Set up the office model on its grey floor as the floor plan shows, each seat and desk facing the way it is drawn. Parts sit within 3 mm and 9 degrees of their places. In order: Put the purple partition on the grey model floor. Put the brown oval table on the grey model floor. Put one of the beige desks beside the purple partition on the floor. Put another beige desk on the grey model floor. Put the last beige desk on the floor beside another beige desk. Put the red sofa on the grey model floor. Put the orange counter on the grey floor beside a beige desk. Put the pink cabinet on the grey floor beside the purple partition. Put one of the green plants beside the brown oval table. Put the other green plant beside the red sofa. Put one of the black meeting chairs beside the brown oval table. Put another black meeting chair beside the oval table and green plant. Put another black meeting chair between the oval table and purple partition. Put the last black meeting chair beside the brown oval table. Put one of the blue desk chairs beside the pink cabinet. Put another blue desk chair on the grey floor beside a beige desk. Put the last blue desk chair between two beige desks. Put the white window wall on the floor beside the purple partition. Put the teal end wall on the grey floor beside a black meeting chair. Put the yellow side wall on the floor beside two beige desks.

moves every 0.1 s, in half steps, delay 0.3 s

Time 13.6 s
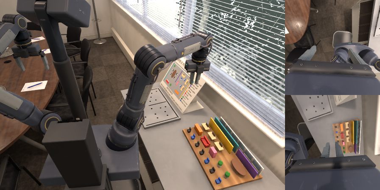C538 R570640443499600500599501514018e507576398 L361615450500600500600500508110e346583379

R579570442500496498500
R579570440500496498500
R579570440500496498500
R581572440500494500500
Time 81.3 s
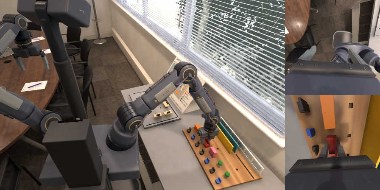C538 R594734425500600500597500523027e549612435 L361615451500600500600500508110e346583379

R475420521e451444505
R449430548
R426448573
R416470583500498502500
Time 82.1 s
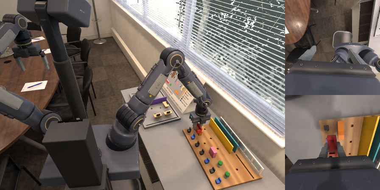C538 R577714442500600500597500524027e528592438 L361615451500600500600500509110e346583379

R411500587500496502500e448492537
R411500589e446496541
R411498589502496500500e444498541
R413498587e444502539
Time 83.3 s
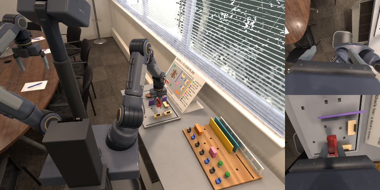C538 R519714501500600500596500529027e492593462 L361615451500600500600500508110e346583379

R414504585500498502500e440544538
R416514585
R420526582502498500500
R437546564
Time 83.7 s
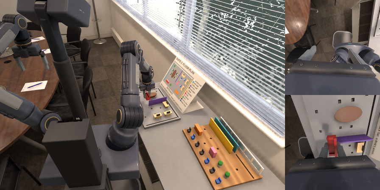C538 R500714520500600499595500531027e478601470 L361615451500600500600500508110e346583379

R458558541
R481552520
R495538505
R502518498
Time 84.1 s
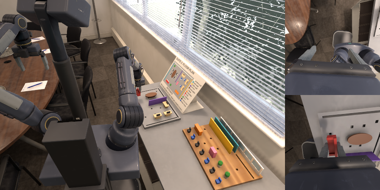C538 R484722536501600499595500532027e470614479 L361615451500600500600500508110e346583379

R502504498
hold
hold
hold
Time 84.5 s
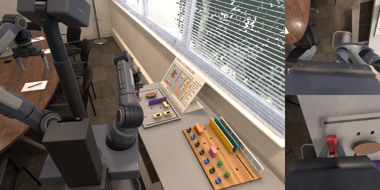C538 R483729538500600500595500532027e470618481 L361615451500600500600500508110e346583379

hold
R503498496
hold
R502498498
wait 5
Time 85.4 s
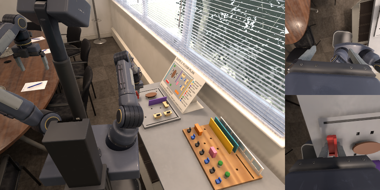C538 R483729538500600500595500532027e470618481 L361615451500600500600500508110e346583379

R500504498
R502510498
R502512498
R500512498
R500514498
R500516498
R500510498
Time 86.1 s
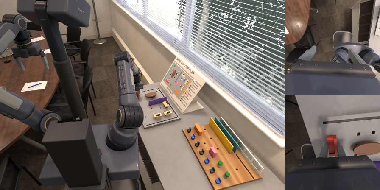C538 R483731538500600500595500532027e471619481 L361615451500600500600500508110e346583379

hold
R502500498
hold
R502500498500500500511
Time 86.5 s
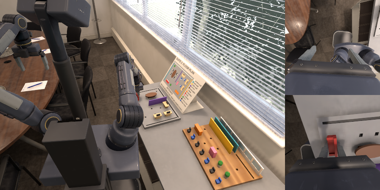C538 R483734538500600500595500532027e471621482 L361615451500600500600500508110e346583379

hold
hold
hold
hold
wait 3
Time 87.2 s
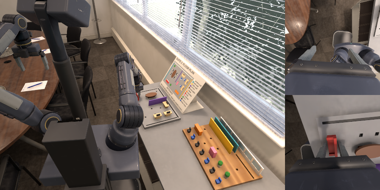C538 R483734538500600500595500532038e471621482 L361615451500600500600500508110e346583379

R500482498
R503462496
R516438486
R534428470e512442469
R560440448e527438465
R582462428500502500500e543444465
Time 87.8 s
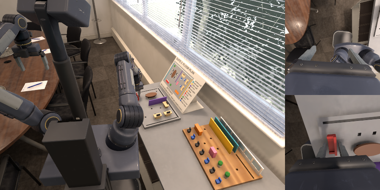C538 R484729537500600500595500532038e472615480 L361615451500600500600500508110e346583379

R596478418
R594490418500502500500
R596496416498504500500
R594498418
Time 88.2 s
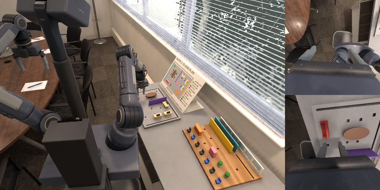C538 R498717525500600501595500532038e480603472 L361615451500600500600500508110e346583379

R596500418500502500500
R594500418500502500500
R596498418500504500500
R596498418e556490471
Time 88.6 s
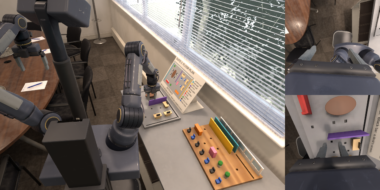C538 R516717510500600500595500530038e491597467 L361615451500600500600500508110e346583379

R596498416500504500500e556494471
R594500416e559498468
R594500418498502498500e559502466
R596498416498504498500e557504465
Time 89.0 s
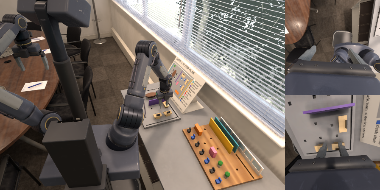C538 R540717490500600500596500528038e509594458 L361615451500600500600500508110e346583379

R594498420500504500500e555508469
R596498416
R594500418500502500500
R591502422
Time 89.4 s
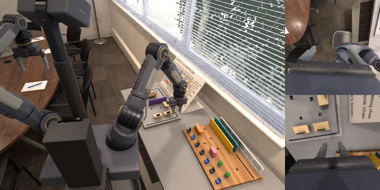C538 R561717472500600500597500525038e521595450 L361615451500600500600500508110e346583379

R582508428500502498500
R569512439
R542518461
R517522482
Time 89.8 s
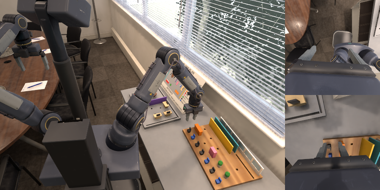C538 R581717455500600500597500524038e533599444 L361615451500600500600500508110e346583379

R503514496
hold
hold
hold
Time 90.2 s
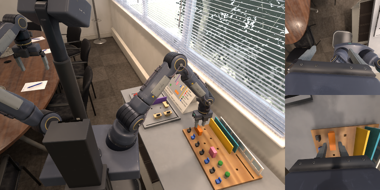C538 R589722448500600500597500523038e538604443 L361615451500600500600500508110e346583379

hold
hold
R496498499
hold
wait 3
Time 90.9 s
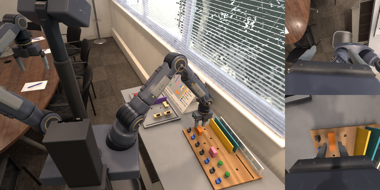C538 R589722448500600500597500523038e538603443 L361615451500600500600500508110e346583379

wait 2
R500518498
R500536498
R498536498
R498528498
R500516498
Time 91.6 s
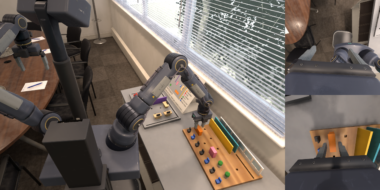C538 R589726448500600500597500523038e540606444 L361615451500600500600500508110e346583379

R500504498
hold
hold
R498498498500500500462
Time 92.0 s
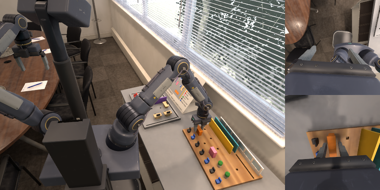C538 R589730448500600500597500523038e542609445 L361615451500600500600500508110e346583379

hold
hold
hold
hold
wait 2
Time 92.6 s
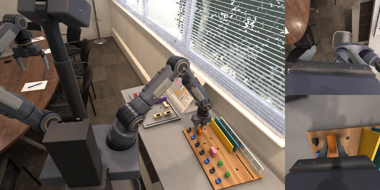C538 R589730447500600500597500523024e542609444 L361615451500600500600500508110e346583379

R500496500
R500486500
R498472500
R490450503e472466498
R475424509
R447420521
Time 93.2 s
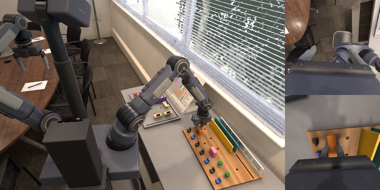C538 R589729448500600500597500523023e541608444 L361615451500600500600500508110e346583379

R413438533
R389462541500498500500
R383480547500496500500
R378492548500494502500
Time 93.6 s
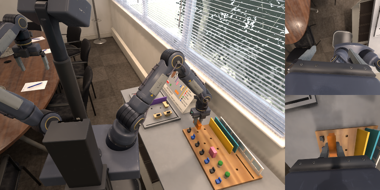C538 R583715450501600500597499523023e532597442 L361615451500600500600500509110e346582379

R378498548500494502500
R383498547500496500500e442480510
R380498548500496500500
R378500548500494500500
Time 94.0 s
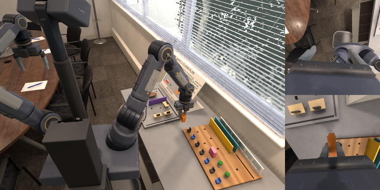C538 R555710461501600500596499526023e516586440 L361615451500600500600500508110e346583379

R380502548
R378508548502496500500
R381516546502496500500
R396534540500496502500
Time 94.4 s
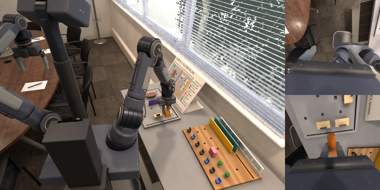C538 R529710472501600500595499530023e502583444 L361615451500600500600500508110e346583379

R425554530500498502500
R455558518
R483546508
R498528500
